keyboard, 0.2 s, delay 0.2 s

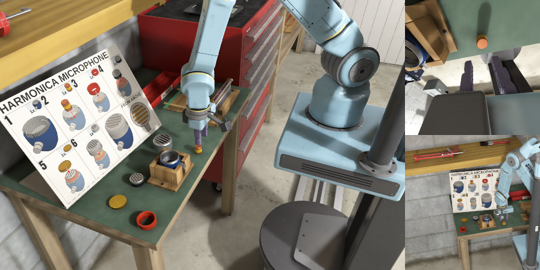R -15 595 751, 0 100 0, 41 0 91, 32. Base. Camera 667, 0 61 79, 100 1 0

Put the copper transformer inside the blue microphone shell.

> a1 f1 w1
